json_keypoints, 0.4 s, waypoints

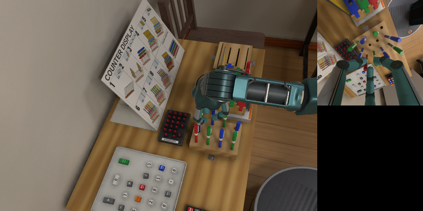R 484 149 177, 0 0 -100, -76 66 0, 19, tips 0 -18 153, 16 9 152, -15 9 152. Base. Camera 261 578 936, 40 -41 -82, -81 -58 -11
{"arm": {"points": [484.8, 149.8, 296.7, 499.1, 136.7, 176.7, 469.6, 162.2, 176.8], "thumb": [0.0, -18.1, 152.7], "index": [15.5, 9.0, 152.1], "middle": [-15.0, 8.7, 152.2]}, "base": [0.0, 0.0, 0.000]}

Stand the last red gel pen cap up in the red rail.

{"arm": {"points": [503.9, 182.3, 276.8, 518.4, 169.8, 156.8, 488.8, 195.4, 156.9], "thumb": [0.0, -17.2, 152.0], "index": [14.9, 8.7, 152.1], "middle": [-15.1, 8.6, 152.2]}}
